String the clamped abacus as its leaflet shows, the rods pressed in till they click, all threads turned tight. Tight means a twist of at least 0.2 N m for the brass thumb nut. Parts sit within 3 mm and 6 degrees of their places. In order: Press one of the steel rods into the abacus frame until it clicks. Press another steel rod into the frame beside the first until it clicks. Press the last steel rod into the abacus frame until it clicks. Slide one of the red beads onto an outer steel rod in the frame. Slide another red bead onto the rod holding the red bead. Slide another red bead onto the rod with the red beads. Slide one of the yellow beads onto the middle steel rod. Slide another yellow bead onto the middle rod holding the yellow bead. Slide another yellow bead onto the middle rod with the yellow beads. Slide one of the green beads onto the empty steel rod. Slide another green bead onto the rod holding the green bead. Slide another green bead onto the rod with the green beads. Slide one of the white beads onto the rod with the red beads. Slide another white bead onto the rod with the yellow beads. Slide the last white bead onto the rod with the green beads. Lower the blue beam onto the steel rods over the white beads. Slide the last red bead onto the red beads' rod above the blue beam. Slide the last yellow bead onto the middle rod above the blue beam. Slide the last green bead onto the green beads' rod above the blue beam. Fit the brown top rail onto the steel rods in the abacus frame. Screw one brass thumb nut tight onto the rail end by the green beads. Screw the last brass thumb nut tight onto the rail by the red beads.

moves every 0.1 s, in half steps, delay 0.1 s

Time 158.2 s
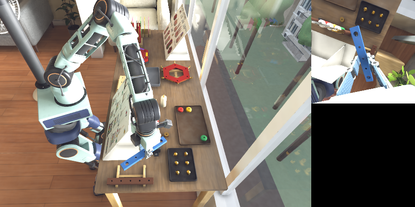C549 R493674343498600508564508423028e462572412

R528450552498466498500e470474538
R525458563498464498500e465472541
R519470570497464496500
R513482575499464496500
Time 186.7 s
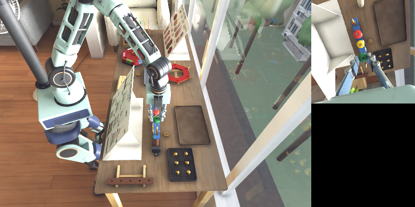C549 R504678383500600501600500501033e446562430

R500536500
R500544500
R500546500e525518504
R500532500
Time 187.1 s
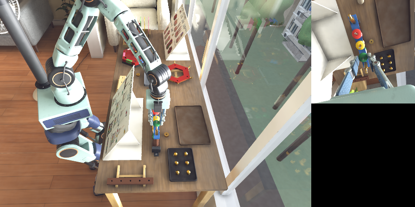C549 R504686383500600501600500501033e450565429

R500514500500500498510
R498504500500500498509
R500500502500500500500
hold
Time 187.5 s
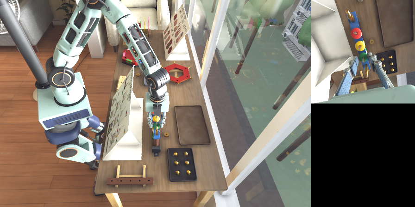C549 R504689383501600501600499501042e452566429

hold
hold
R500482500
R500458498
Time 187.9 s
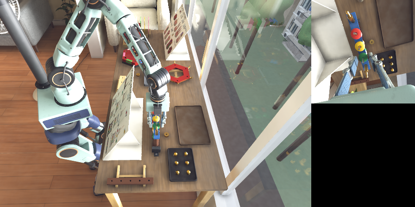C549 R504689383500600501600500501042e452566430

R497430496500506500500
R496410491500514500500e454472502
R488412478500524500500e459476499
R481420461500532500500e466480494
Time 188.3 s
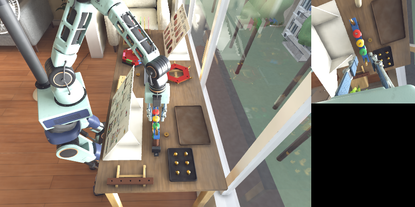C549 R503673381501600501600499494042e444561430

R472436446500536502500
R468448437500538502500
R465458427500538502500
R462468423500536500500
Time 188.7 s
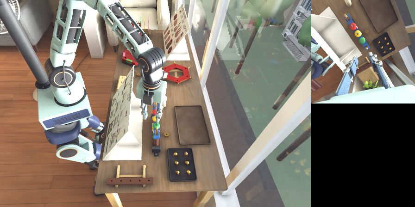C549 R497659369501600501594499467042e438558427

R460484422498538500500
R458498422498538502500e527510481
R459512420500538502500e539518479
R462528425500536500500e542522472
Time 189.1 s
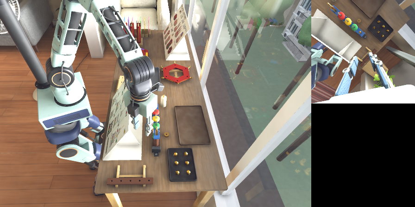C549 R487657352501600501581500441042e441558422

R465544431498536500500
R469556439498536500500
R472568446498536500500
R476574456498536500500
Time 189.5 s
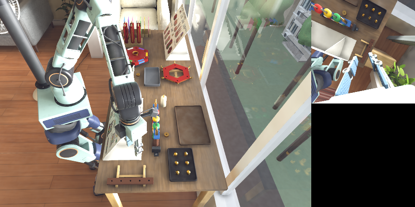C549 R480667337501600501561500421042e451564414

R480582465498538500500e554544470
R485584472498536500500e552548472
R490586479498536500500e546548472
R491586483500536500500e542548472
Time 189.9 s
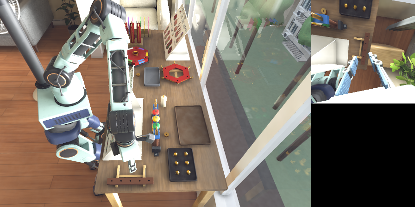C549 R476687329500600500534500406042e464576405

R492588489500538500500e540550473
R495588493498536500500e536550475
R497576496498532498500e531544480
R497560496498526498500
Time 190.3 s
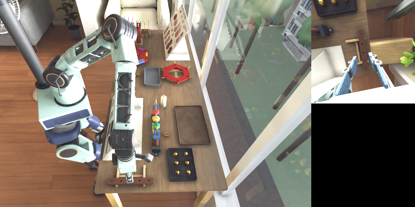C549 R475706328500600501507501400042e473587399

R498536498498516500500
R500516500500506500500
hold
R500500498
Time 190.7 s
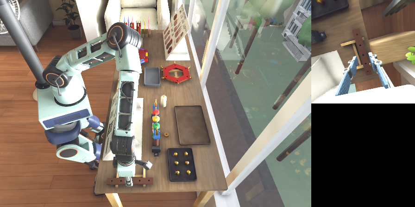C549 R475711327500600500500500400042e474590398

R500500500
hold
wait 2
R500514500
R500528502
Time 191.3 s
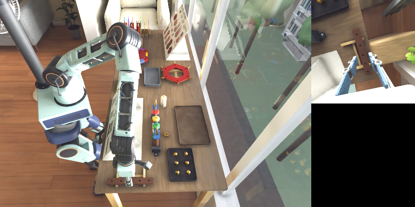C549 R475712327500600500500500400042e475590397

R500540502
R498540500
R498528500
R500514500
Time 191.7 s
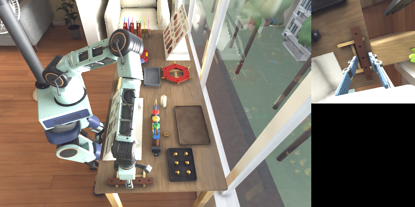C549 R474720327500600500500500400042e476594395

hold
hold
R500500500500500498474
hold
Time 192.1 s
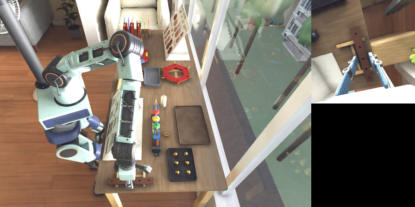C549 R475721327500600500500500400042e476594394

R500500500500500500500
hold
hold
hold
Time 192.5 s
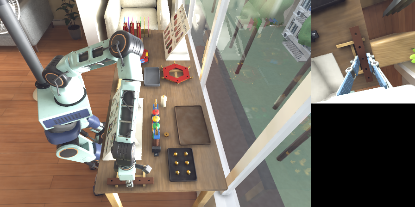C549 R475721327501600500500500400028e476594394

hold
hold
R500482500e500496510
R500460500
R502432500
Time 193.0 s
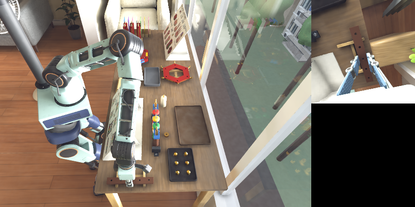C549 R475717327501600500500500400027e476592396

R500412500500498500500
R500404502500488500500e471452532
R501408504500476502500
R503410506500468502500
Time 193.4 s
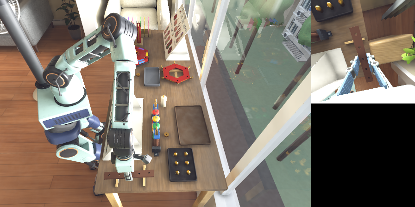C549 R475697328501600499509499400027e469581403

R503410508502464500500
R506410513502464500500e460454525
R507412519500466502500e461460531
R511414527500464502500e455458532
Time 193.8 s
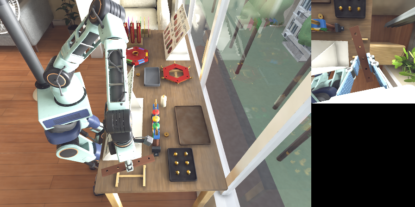C549 R475679330501600500532500405027e462573407

R512414532500464500500e449458531
R513422540500466500500e447462534
R517426550500464500500e443464534
R521436559502464500500
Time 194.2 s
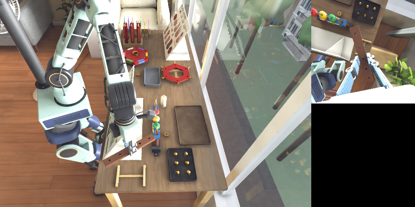C549 R478659340501600499560499420027e447561417

R524446569502464502500
R526460579500464502500
R527474583500464500500
R527490585502464500500e453484523
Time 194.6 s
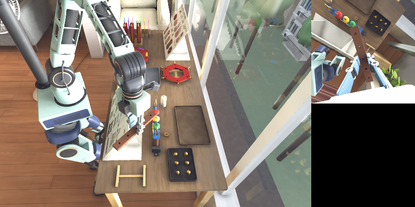C549 R484650356501600500579499439027e433555424

R527502585502466500500e465490520
R529514582502466500500
R527524585502464500500
R527536581500464500500
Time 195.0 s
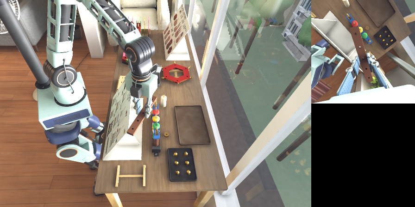C549 R490653374501600500593499463027e427553428

R523544575500464500500
R522554567502464500500
R518562558502466500500e524512522
R513560540502472500500
